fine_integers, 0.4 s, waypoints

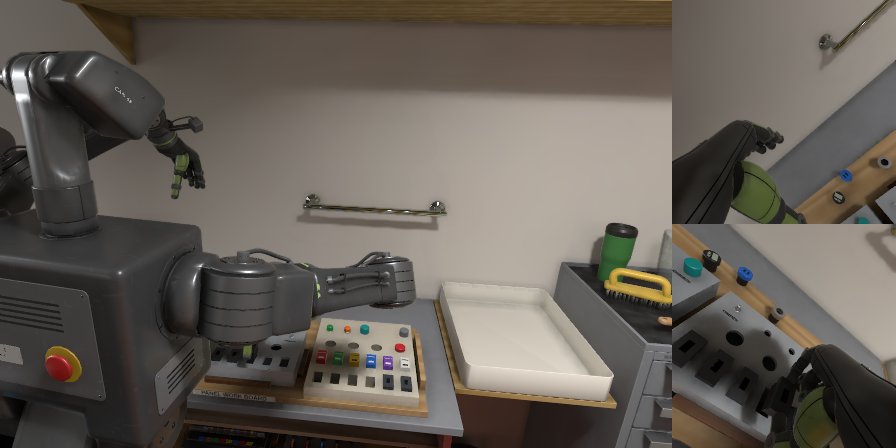R 390 -74 87, 0 0 -100, 99 12 0, 23, tips 17 21 107, 16 73 108, 6 45 62, -10 42 56, -22 42 51. L 529 150 427, 0 0 -100, -100 0 0, 96, tips 15 12 123, 21 -106 124, 4 -106 125, -13 -107 122, -28 -104 102. Base. Camera -393 -434 681, 93 20 -31, 22 -98 3
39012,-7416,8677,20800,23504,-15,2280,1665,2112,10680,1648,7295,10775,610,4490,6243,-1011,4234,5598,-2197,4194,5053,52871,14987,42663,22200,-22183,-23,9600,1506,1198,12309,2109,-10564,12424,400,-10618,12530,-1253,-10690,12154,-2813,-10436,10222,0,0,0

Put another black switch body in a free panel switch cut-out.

39003,-7129,8655,20787,23541,49,764,1714,2799,10505,1760,6540,10596,611,4496,6241,-1058,4184,5662,-2159,4196,5039,52822,14879,42704,22207,-22191,-23,9600,1506,1198,12309,2109,-10564,12424,400,-10618,12530,-1253,-10690,12154,-2813,-10437,10222,-1,0,1
